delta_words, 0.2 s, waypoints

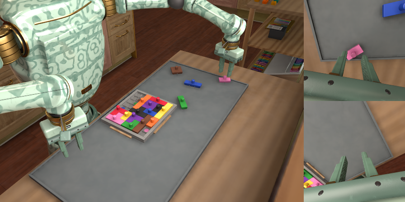R -246 574 511, 0 100 0, -83 0 -56, 34. L 302 628 988, -2 100 0, -65 -1 76, 33. Base. Camera 1491, -2 62 78, 100 3 0

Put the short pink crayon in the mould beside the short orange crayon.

R right 0 L right 4 down 5 away 3 tipaway 0 B500500500
